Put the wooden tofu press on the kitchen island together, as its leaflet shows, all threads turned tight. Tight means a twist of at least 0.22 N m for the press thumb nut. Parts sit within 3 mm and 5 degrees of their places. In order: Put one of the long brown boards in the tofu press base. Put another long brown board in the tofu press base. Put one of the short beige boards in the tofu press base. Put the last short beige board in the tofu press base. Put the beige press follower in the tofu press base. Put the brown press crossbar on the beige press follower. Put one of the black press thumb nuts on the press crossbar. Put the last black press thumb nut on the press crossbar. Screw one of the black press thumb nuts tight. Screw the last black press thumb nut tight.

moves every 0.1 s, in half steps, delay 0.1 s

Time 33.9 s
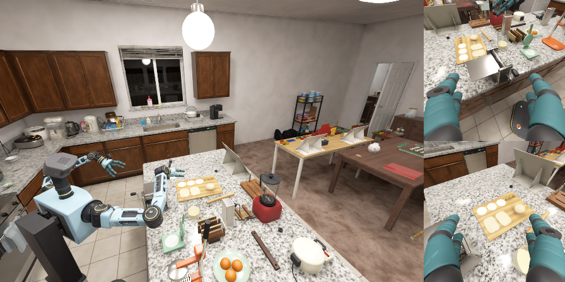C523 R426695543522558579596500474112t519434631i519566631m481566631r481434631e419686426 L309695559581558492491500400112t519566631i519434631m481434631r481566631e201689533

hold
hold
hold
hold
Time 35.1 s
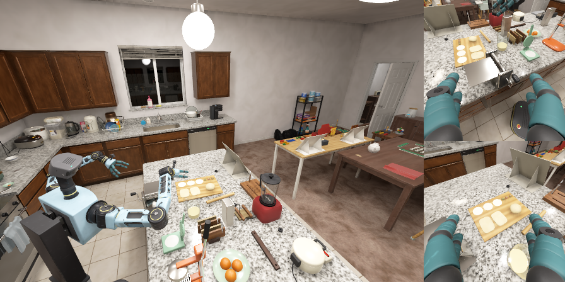C523 R428694542522558579596500473112t519434631i519566631m481566631r481434631e420686425 L311695559581557492490500400112t519566631i519434631m481434631r481566631e201689533

R511504484497504503500t500506500i500494500m500494500r500506500
R520510470493510505500t500512500i500488500m500488500r500512500
R531516456491516508500t500512500
R540522446489520509500t500511500i500489500m500489500r500511500
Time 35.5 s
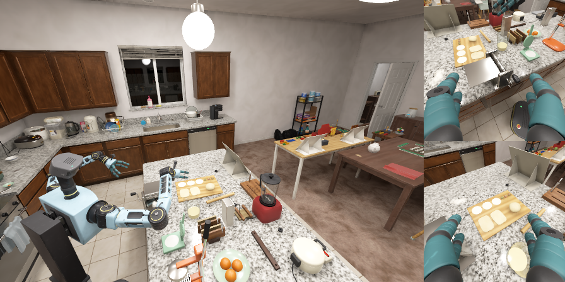C523 R430695540523559577596501471104t519440631i519561632m481561632r481439632e420686424 L311695559581558492490500400112t519566631i519434631m481434631r481566631e201689533

R552528434486526513500t500511500i500489500m500489500r500511500
R559532424483530516500t500511500i500489500m500489500r500511500
R567536414479532518500t500511500i500489500m500489500r500511500
R571538408479534518500t500511500i500489500m500489500r500511500
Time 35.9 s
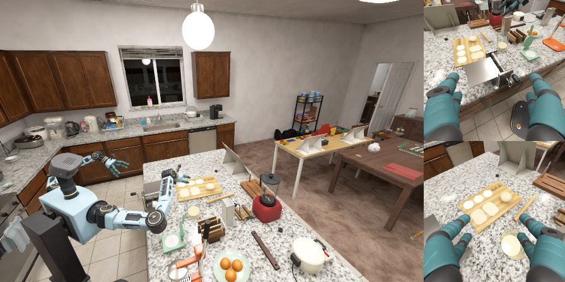C523 R438700530528566570591505459077t519454631i519547632m481547632r481452632e419685418 L311695559581558492490500400112t519566631i519434631m481434631r481566631e201689533

R574542405477536518500t500511500i500489500m500489500r500511500
R574548405477536518500t500512500i500489500m500489500r500511500
R575554407477536518500t500512500i500489500m500489500r500511500
R573558407479534518500t500512500i500488500m500488500r500512500
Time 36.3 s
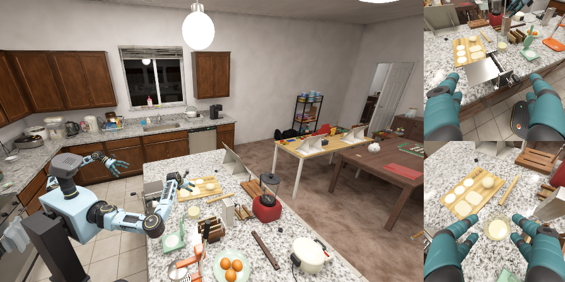C523 R450707515533577555580508441051t519468631i519535632m481535632r481465632e417684411 L311695559581558492490500400112t519566631i519434631m481434631r481566631e201689533

R572564410481532517500t500506499i500488499m500488499r500512499
R570568411481532517500t500504499i500494499m500494499r500506499
R569572413483530516500
R568574416482530514500t500506499i500494498m500494498r500506498
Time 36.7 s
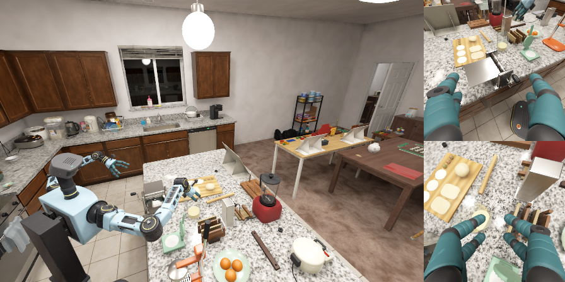C523 R462718500533586540567509426028t519478631i519523631m481523631r481477631e416683407 L311695559581558492490500400112t519566631i519434631m481434631r481566631e201689533

R567578419482528514500t500501500i500498500m500498500r500502500
R565580419484526513500t500504499i500492498m500492498r500507498
R562580423483524512500t500498501i500501501m500501501r500499501
R560576426485524511500t500498501r500499501
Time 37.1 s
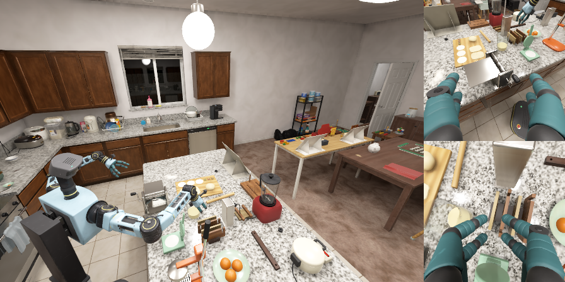C523 R474731486530592526553507416021t519482630i519519630m481519630r481480630e416684407 L311695559581558492490500400112t519566631i519434631m481434631r481566631e201689533

R552570434487522510500
R546560441489520509500
R538550451490516507500
R530542459492514506500
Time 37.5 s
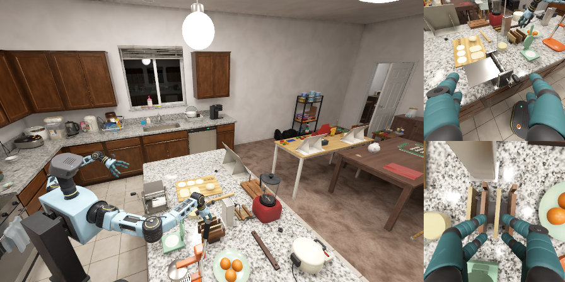C523 R484744474526595516542503409024t519480631i519520631m481520631r481480631e417686409 L312695559581558492490500400112t519566631i519434631m481434631r481566631e201689533

R521532469493510503500
R516522478
R510512487498504501500
R503504492
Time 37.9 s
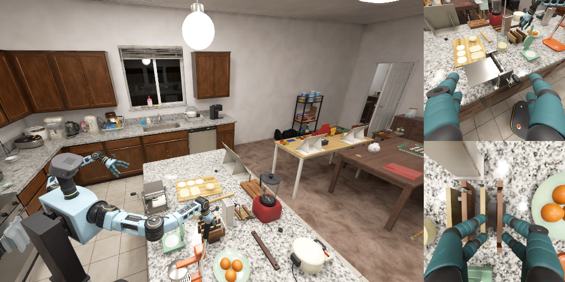C523 R488750468524597510536501407025t519480631i519521631m481521631r481480631e418688412 L312695559581558492490500400112t519566631i519434631m481434631r481566631e201689533

hold
hold
hold
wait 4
R496496502
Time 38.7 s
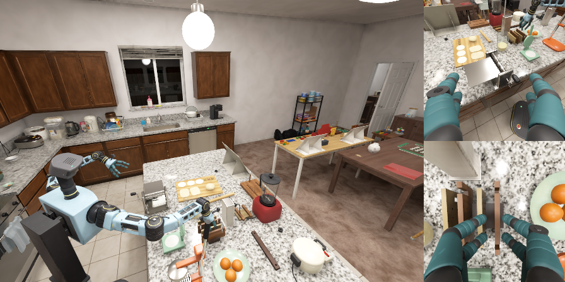C523 R489751468524597510535501406025t519480631i519521631m481521631r481480631e418689413 L312695559581558492490500400112t519566631i519434631m481434631r481566631e201689533

hold
hold
hold
hold
R501514497
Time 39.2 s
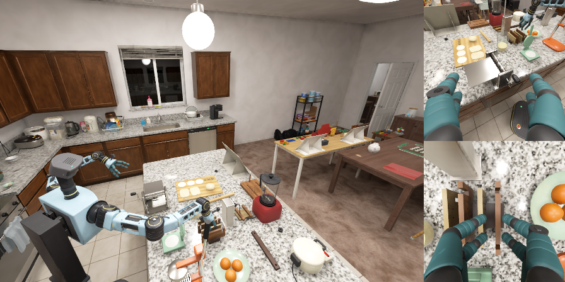C523 R489751468524597510535501406025t519480631i519521631m481521631r481480631e418689413 L311695559581558492490500400112t519566631i519434631m481434631r481566631e201689533

R507532495499500498500
R510550493
R511558495
R507554495
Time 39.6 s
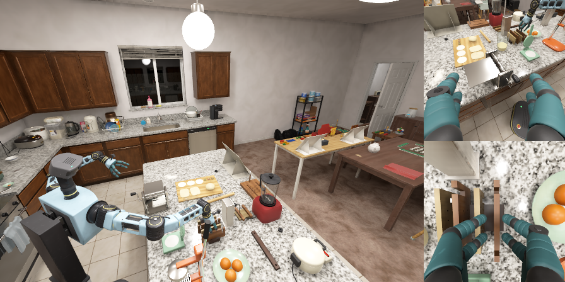C523 R490756468524597509535500406025t519480631i519521631m481521631r481480631e418690414 L311695559581558492490500400112t519566631i519434631m481434631r481566631e201689533

R501546497
R498528496
hold
hold
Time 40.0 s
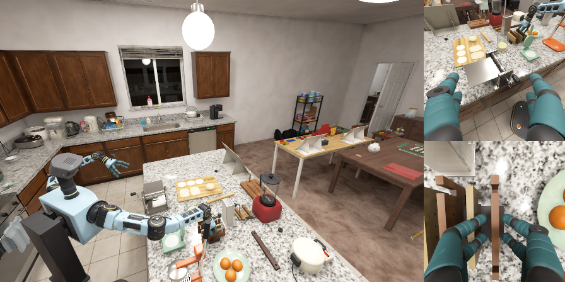C523 R491764467524597509535500406025t519480631i519521631m481521631r481480631e418693417 L312695559581558492490500400112t519566631i519434631m481434631r481566631e201689533

Rt500505500i500495500m500495500r500505500
hold
Rt500505500i500495500m500495500r500505500
Rt500505500i500495500m500495500r500505500
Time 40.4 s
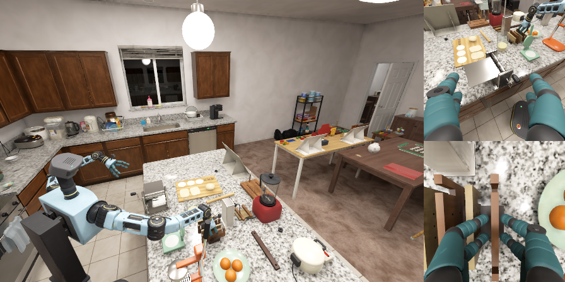C523 R491764467525597509535500406017t519484631i519517631m481517631r481483631e418693417 L311695559581558492490500400112t519566631i519434631m481434631r481566631e201689533

Rt500505500i500495500m500495500r500505500
Rt500505500i500495500m500495500r500505500
Rt500504498i500494498m500494498r500506498
Rt500513493i500481490m500481490r500519490
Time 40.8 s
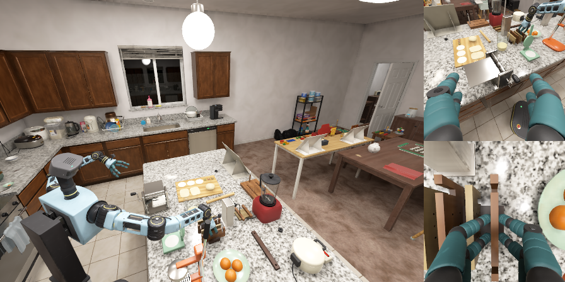C523 R491764467525597509535500406009t519488632i519513632m481513632r481488631e418693417 L311695559581558492490500400112t519566631i519434631m481434631r481566631e201689533

Rt500520489i500470482m500470482r500529483
Rt500517491i500473485m500473485r500526485
Rt500518490i500472483m500472483r500527483
R497494499i500471482r500528483
R497490499t500519490m500471482
R497472499i500469481m500470481r500529482
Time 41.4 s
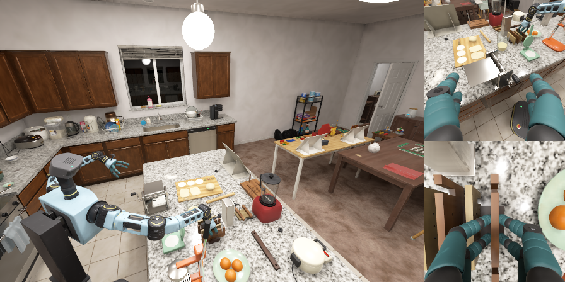C523 R491764467524597509535500406005t519490630i519512630m481511630r481490630e418693417 L312695559581558492490500400112t519566631i519434631m481434631r481566631e201689533

R496450500t500520489i500469480m500469480r500530481
R496424500
R496402500
R497394499
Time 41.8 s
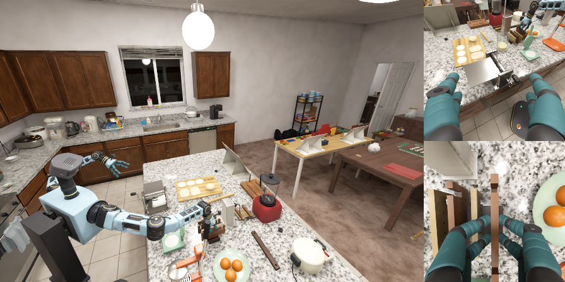C523 R491756467525596509535500406005t519490630i519512630m481511630r481490630e418691415 L312695559581558492490500400112t519566631i519434631m481434631r481566631e201689533

R497398499498500501500
R497428499
hold
hold
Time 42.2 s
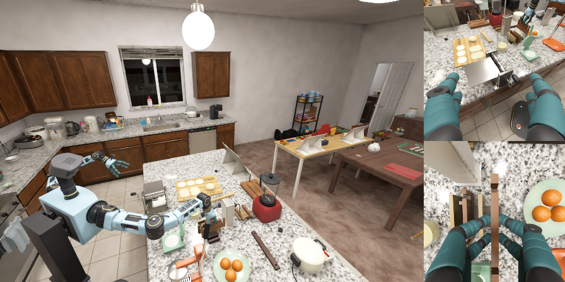C523 R491741467524597509535500406005t519490630i519512630m481511630r481490630e418688414 L311695559581558492490500400112t519566631i519434631m481434631r481566631e201689533

R497494499
hold
hold
R493486499502494499500
R488476503504488500500
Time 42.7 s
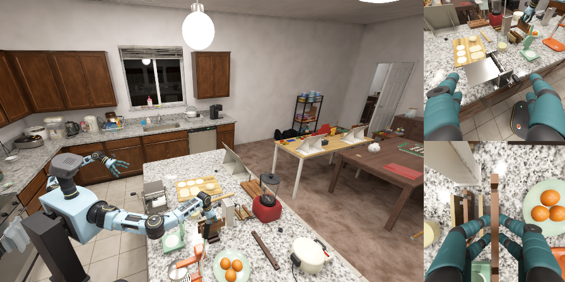C523 R491740467524597509536500407005t519490630i519512630m481511630r481490630e418687414 L312695559581558492490500400112t519566631i519434631m481434631r481566631e201689533

R485464505506480499500
R483454505508474499500
R478444505509468500500
R475436508511462500500
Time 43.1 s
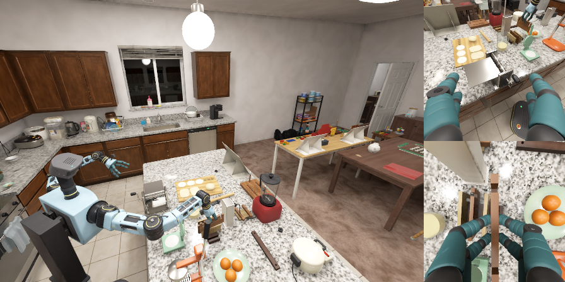C523 R489735468523596515546502411005t519490630i519512630m481511630r481490630e417686412 L312695559581558492490500400112t519566631i519434631m481434631r481566631e201689533

R474430509512458502500
R472426510513456501500
R472422510513454501500
R472422510513454501500
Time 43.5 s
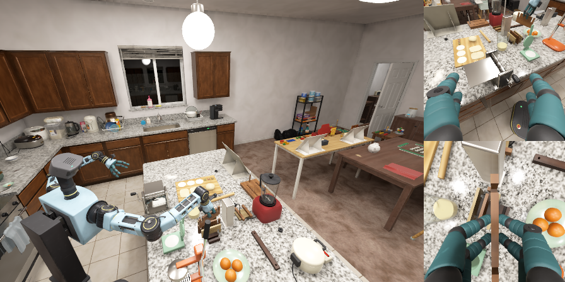C523 R485724470518595526565508425005t519490630i519512630m481511630r481490630e417684408 L312695559581558492490500400112t519566631i519434631m481434631r481566631e201689533

R472422510513452501500
R470424511513452501500
R464424513513452501500
R459428516511454500500
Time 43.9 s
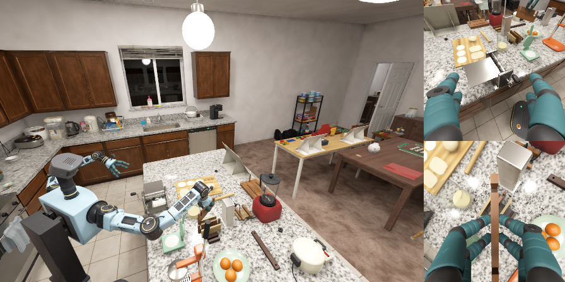C523 R481711472510593537583513446005t519490630i519512630m481511630r481490630e417683408 L312695559581558492490500400112t519566631i519434631m481434631r481566631e201689533

R451430517511454500500
R443434520511452500500
R434440524508452499500
R425444528506452499500t500519490i500468479
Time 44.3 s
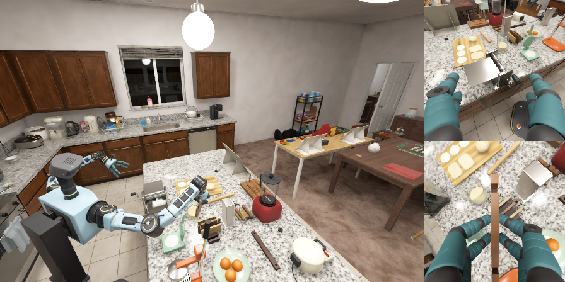C523 R473700476499590543594515471005t519490630i519512630m481511630r481490630e417682410 L312695559581558492490500400112t519566631i519434631m481434631r481566631e201689533

R411450532506452498500
R400456535503452497500
R386464538502452495500e496494495
R377470542500454496500e497496497
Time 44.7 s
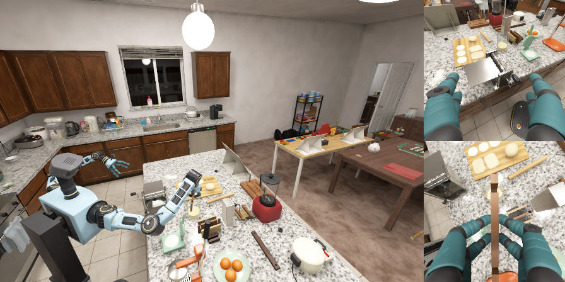C523 R459692481489589544599513498005t519490630i519511630m481511630r481490630e417681411 L312695559581558492490500400112t519566631i519434631m481434631r481566631e201689533

R369478546500456496500e498496501
R367486545498460496500e501498506
R365494545496462495500
R365500545495466493500
